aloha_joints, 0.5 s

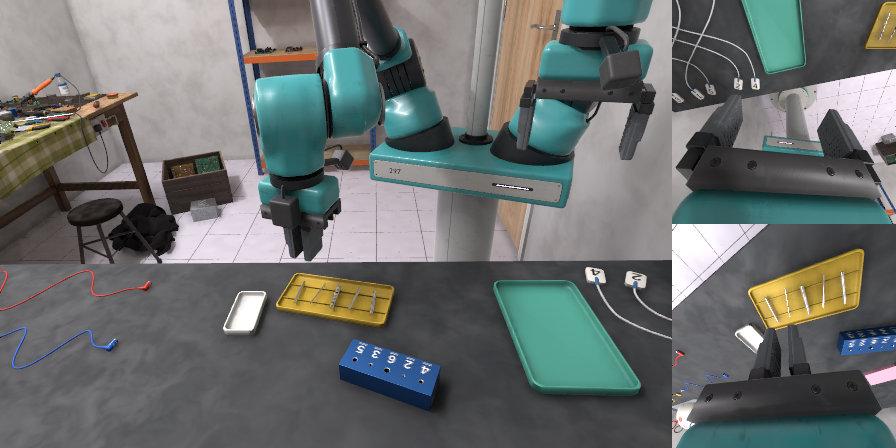R joints -17 51 89 -26 50 32, 692 -94 99, -1 -1 -100, -5 100 -1, 13. L joints -15 24 110 -24 54 30, 561 208 241, 0 0 -100, 0 -100 0, 94. Camera 1089 188 412, -75 -43 -50, -47 88 -7
[-0.259, 0.416, 1.917, -0.422, 0.944, 0.531, 1.00, -0.293, 0.881, 1.545, -0.445, 0.880, 0.558, 0.13]

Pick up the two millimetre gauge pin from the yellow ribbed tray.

[-0.259, 0.416, 1.917, -0.421, 0.945, 0.530, 1.00, -0.284, 0.941, 1.521, -0.463, 0.842, 0.572, 0.13]
